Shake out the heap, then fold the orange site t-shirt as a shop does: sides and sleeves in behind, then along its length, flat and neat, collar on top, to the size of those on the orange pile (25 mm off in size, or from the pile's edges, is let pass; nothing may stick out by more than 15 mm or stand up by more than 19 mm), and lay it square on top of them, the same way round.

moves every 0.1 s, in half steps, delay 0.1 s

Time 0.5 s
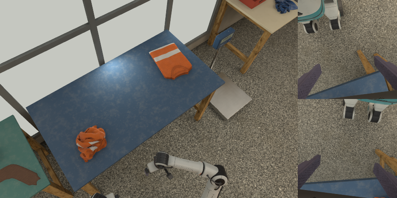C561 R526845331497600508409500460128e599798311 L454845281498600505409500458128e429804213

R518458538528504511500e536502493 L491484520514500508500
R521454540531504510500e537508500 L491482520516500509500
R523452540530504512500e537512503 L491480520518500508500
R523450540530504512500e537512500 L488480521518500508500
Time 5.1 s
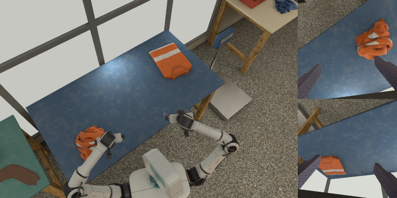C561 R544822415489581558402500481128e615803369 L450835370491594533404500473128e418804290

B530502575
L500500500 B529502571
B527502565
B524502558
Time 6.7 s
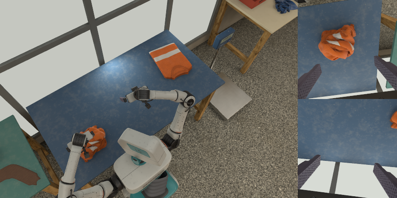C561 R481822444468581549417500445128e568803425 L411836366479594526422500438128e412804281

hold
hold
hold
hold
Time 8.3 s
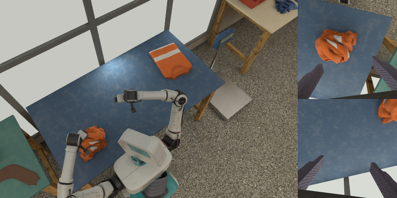C561 R468838440477589539403484480111e553801425 L408841362487597520452511413118e411805280

R467538493484524505500 L490514494500474488500
R465540492484526505496 L490514494500474488500
R465540492483526506500 L490514494501472487500
R463540493483526506496 L490514494501470487495
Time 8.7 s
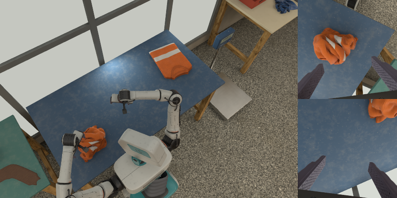C561 R461847439481593531402480501103e545802426 L405845361492598517472514405115e410806279

R463540493483526506500 L490516494501470487500
R464542491483526506495 L490516494501472487500
R464540491483528506500e469508503 L490514494501472487500
R462542490481528505496e467508502 L490514494501470487495
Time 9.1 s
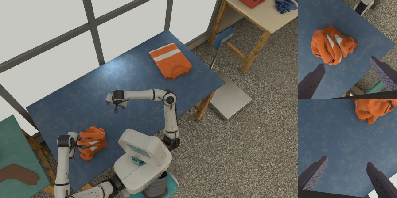C561 R452856437482596522406477524094e537804427 L403848360499599517495517402110e409808278

R461540492483526506500 L490514494501470487500
R461540492483526506496 L489516496500472488500
R463540493483526506500 L490514497500472488500
R463540493483526506496 L491514495501472487495
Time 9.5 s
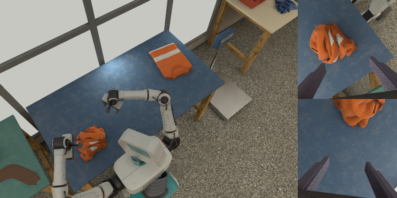C561 R444865435482598513414478547086e530807429 L400851359505598517519516403105e408809276

R463540493483526506500 L490514494501472487500
R462538490483526506497 L489514496501472487500
R464536491483526506500 L490512497500474488500
R464536494484524505496 L490512497500474488496
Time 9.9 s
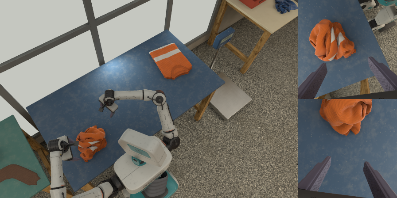C561 R436874433479598503427482566079e524812431 L398854358511597519541513410100e407811275

R465536492485522506500 L490512497500474488500
R467534493485522506497 L490512497500476488500
R469530494485522506500 L491512495501476489500
R469530494485522506497e483514502 L491512495500478491497
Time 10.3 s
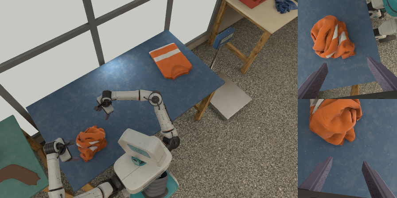C561 R428881432476597496440488579072e519817433 L396857357516596522559509419096e406813273

R471528495488520505500 L492510498500480491500
R472526496489518503500 L492508498500480491500
R475526495489516503500 L492510498500482491500
R477524496488516505496 L495510497499484493497
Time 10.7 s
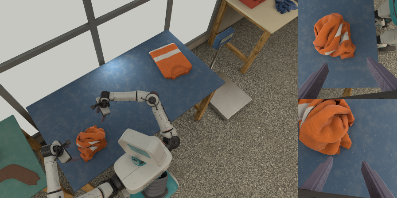C561 R422887431472596490453495588069e515820433 L394859356519595525571504430093e405815271

R479520497491516504500 L495508497499484493500
R481516496494512503500 L496504500499486493500
R489510496496506503500 L496504500
L498502499500498500500
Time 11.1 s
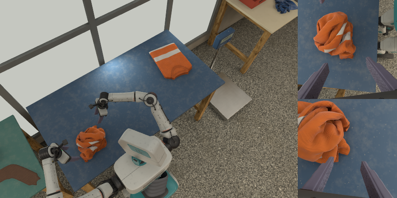C561 R417892430469594487462500593065e513822434 L393861356521594527579500438090e405816270

hold
R502500501500500500500
R500502500500500500497
R497512498
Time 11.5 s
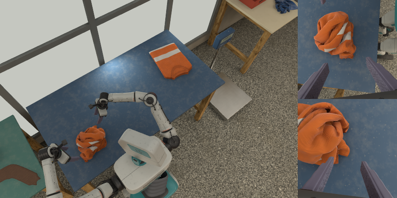C561 R417892430468594487463500593065e514822434 L393861356521594527579500438090e405816270

R493522496500500500494
R489532496
R487538495500500500491
R485542494
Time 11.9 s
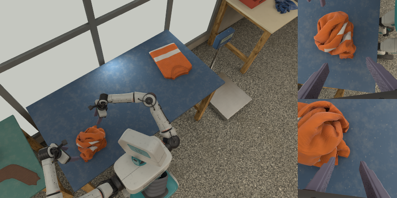C561 R416897429468594487463500593055e511825435 L393861356521594527579500438090e405816270

R485544494500500500496
R483544493
R483544493500500500497
R484542496
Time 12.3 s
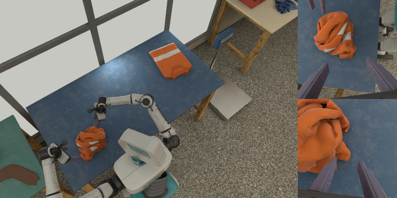C561 R412907428469594487462500593048e507830435 L393861356521594527579500438090e405816270

R486538497e482514495
R489534496
R491526495
R497516498
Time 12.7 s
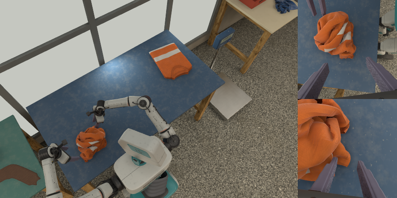C561 R409915427469594487462500593048e503834434 L393861356521594527579500438090e405816270

R498504499500500500497
hold
hold
hold
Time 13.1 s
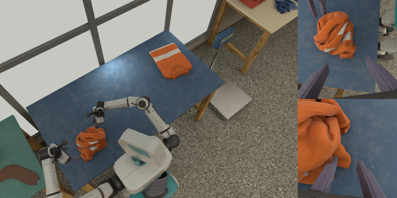C561 R409916426469594487462500593048e503834434 L393861356521594527579500438090e405816270

hold
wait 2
R501502503
R501508503
R500512500
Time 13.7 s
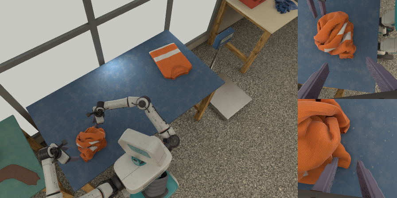C561 R409917427469594487462500593045e503834434 L393861356521594527579500438090e405816270

R498512499
R500510500
R500510500
R501512498
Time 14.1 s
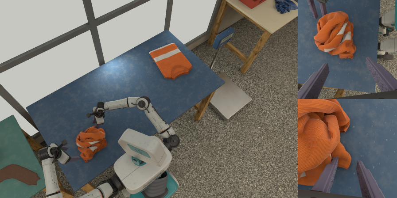C561 R409919427469594487462500593045e502835434 L393861356521594527579500438090e405816270

R500512500
R500512500
R500512500
R500514500
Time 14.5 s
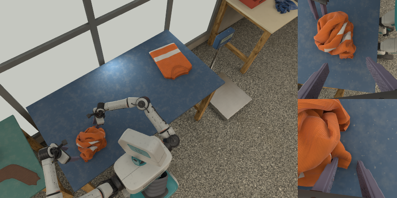C561 R409921427468594487462500593045e502836434 L393861356521594527579500438090e405816270

R500516500
R501500498
hold
hold
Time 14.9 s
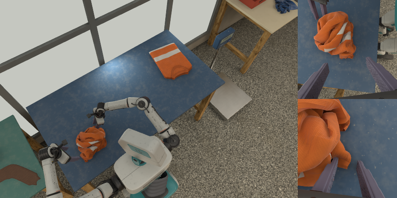C561 R409921426469594487462501593045e502837435 L393861356521594527579500438090e405816270

R500500500
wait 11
R500502500
R500504500
hold
R498504499500500500495
R498506499
